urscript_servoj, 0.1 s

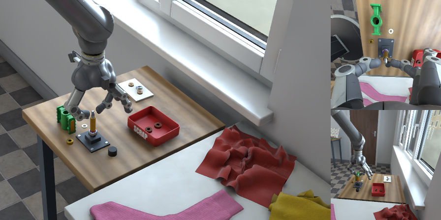R joints 3 23 -14 118 -3 46 -8, 513 -116 100, 0 0 -100, 90 -44 0, 22, tips 0 -25 158, 30 105 172, 0 21 160, -30 98 175. Torso joints 669. Base. Camera -487 -713 1007, 74 29 -60, 42 -91 8
servoj([0.0437, 0.4090, -0.2398, 2.0566, -0.0585, 0.7999, -0.1356])
rq_move(218)
set_thumb([0.000, -0.025, 0.158])
set_index([0.030, 0.105, 0.172])
set_middle([0.000, 0.021, 0.160])
set_ring([-0.030, 0.098, 0.175])
set_torso([0.669])
set_base([0.000, 0.000, 0.0000])

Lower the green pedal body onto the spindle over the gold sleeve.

servoj([0.0103, 0.3778, -0.2443, 2.0459, -0.0904, 0.8520, -0.1074])
rq_move(192)
set_thumb([0.000, -0.032, 0.158])
set_index([0.030, 0.121, 0.160])
set_middle([0.000, 0.029, 0.160])
set_ring([-0.030, 0.118, 0.163])
set_base([0.000, 0.000, -0.0001])
